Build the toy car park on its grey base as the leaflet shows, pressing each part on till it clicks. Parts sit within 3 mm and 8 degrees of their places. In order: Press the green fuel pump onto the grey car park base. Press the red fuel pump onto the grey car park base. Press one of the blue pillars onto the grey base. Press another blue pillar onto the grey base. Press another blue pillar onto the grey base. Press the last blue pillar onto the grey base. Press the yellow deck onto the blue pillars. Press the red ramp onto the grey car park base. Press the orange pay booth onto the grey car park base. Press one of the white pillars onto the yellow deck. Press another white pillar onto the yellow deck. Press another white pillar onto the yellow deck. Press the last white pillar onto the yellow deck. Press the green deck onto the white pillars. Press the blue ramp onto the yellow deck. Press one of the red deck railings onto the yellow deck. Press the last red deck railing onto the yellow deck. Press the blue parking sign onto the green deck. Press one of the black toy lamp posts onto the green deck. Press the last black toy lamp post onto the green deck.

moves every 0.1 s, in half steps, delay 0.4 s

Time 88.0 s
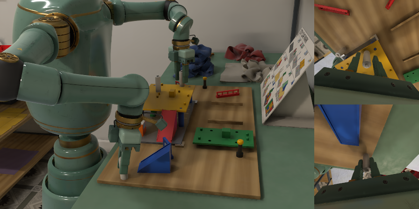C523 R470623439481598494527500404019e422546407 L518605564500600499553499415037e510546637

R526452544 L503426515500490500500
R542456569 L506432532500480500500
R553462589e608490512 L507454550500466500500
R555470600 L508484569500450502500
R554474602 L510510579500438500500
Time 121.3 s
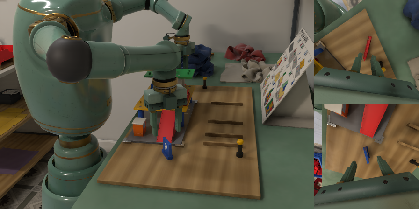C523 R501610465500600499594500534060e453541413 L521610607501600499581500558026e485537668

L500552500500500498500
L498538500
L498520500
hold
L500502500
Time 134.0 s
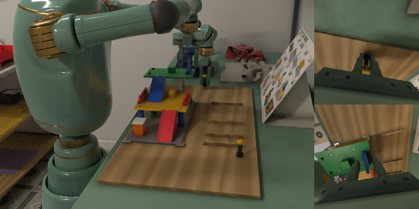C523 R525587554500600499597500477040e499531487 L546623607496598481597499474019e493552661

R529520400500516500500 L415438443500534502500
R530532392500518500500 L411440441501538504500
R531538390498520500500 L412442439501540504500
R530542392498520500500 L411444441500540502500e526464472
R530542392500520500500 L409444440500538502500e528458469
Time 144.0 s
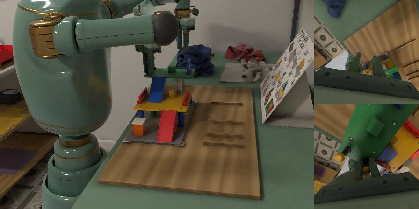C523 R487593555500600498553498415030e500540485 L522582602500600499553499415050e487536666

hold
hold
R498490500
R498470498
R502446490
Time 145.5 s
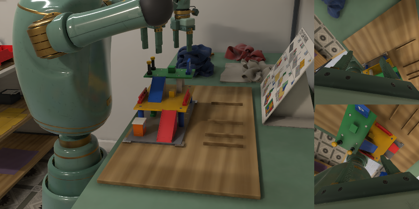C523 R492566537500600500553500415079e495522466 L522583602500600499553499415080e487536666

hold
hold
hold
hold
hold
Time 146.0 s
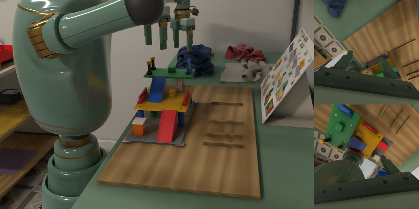C523 R495561524500600500553500415079e490520453 L522582602500600499553499415080e487536666

hold
hold
hold
hold
hold
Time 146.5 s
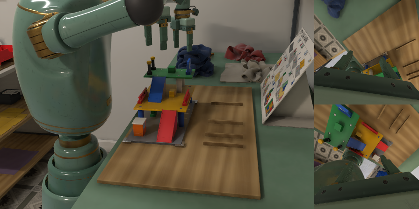C523 R495561523500600499553499415079e490520453 L522582602500600499553499415080e487536666

hold
hold
hold
hold
hold
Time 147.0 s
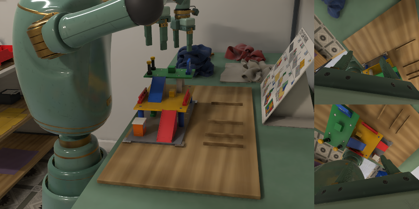C523 R495561523500600499553499415079e490520453 L522582602500600499553499415080e487536666

done
